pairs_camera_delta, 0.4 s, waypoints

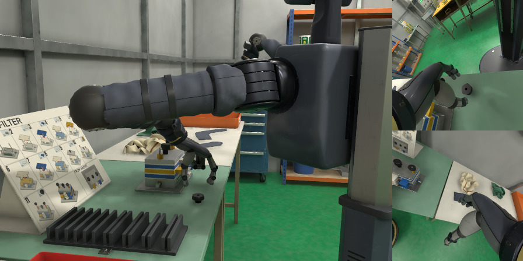R 162 -147 1500, 9 100 0, -91 9 40, 96, tips 15 -12 123, 21 106 124, 4 106 125, -13 107 122, -28 104 102. L 6 149 1098, -1 99 17, -94 5 -35, 61, tips 15 -9 125, 24 -85 126, 6 -84 126, -10 -40 66, -22 -39 59. Base. Camera 398, 1 -99 -17

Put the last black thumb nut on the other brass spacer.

R: position x=+0 y=+0 z=+0 rotation rx=+0.0 ry=+0.1 rz=+0.0 thumb thumb_x=+0 thumb_y=+0 thumb_z=+0 | L: position x=-1 y=+37 z=+2 grip=-16 thumb thumb_x=-1 thumb_y=-8 thumb_z=+0 index index_x=+0 index_y=+7 index_z=+0 middle middle_x=+0 middle_y=+10 middle_z=+0 ring ring_x=+0 ring_y=+0 ring_z=+0 little little_x=+0 little_y=+0 little_z=+0 | base forward=+0 left=+0 turn_left=+0.0
